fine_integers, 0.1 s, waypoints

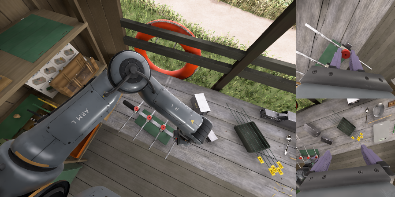R 538 -525 488, 1 1 -100, -10 -99 -1, 94. L 362 -96 124, 0 0 -100, -96 -27 0, 27. Base. Camera 217 25 799, 40 18 -90, 40 -91 0
53781,-52505,48832,-31305,1563,-216,9400,36233,-9604,12395,25004,-19010,0,2743,0,0,0

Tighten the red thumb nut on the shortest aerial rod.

53826,-52413,48735,-31299,1563,-220,9400,36296,-9505,12401,17130,-26341,0,1631,1,5,1
